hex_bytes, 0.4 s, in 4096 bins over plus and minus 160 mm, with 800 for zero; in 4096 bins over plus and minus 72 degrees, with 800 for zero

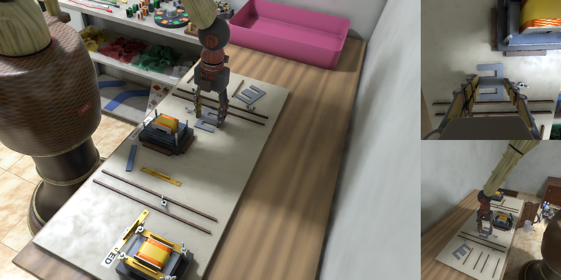R 27 655 735, 0 100 0, -91 0 41, 63. Base. Camera 692, 3 72 69, 100 -4 0

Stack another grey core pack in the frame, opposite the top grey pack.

8257937ED7FE8016619B0800800800
